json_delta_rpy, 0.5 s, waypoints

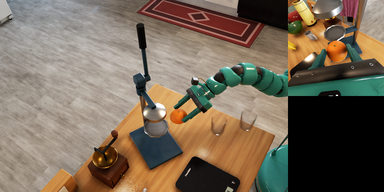R 828 -23 202, 83 17 -54, 20 -98 0, 64. Camera 1017 683 1142, -5 -66 -75, -98 17 -9

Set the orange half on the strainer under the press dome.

{"arm": {"position": {"x": 75.2, "y": 15.6, "z": 4.5}, "rotation": {"roll": 0.3, "pitch": -0.2, "yaw": 0.3}, "grip": 0.54}}
